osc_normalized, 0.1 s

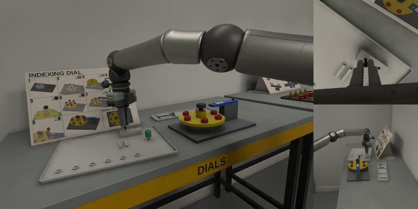R 428 -611 58, 0 0 -100, -84 -54 0, 9. Camera 587 10 260, -42 -88 -22, -89 44 -6

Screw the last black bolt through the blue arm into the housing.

[-0.059, 0.015, 0.083, 0.000, 0.000, 0.083, 1.00]
